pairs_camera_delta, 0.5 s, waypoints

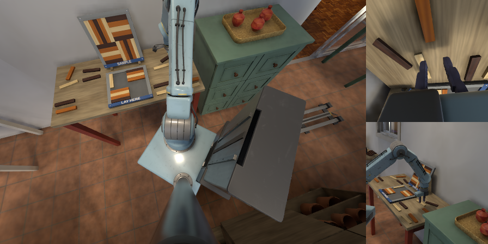R -81 -424 823, -1 33 94, 33 89 -31, 30. Camera 685, 0 -37 -93

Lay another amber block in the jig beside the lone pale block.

position x=+57 y=-9 z=+42 rotation rx=-2.2 ry=+0.4 rz=-1.0
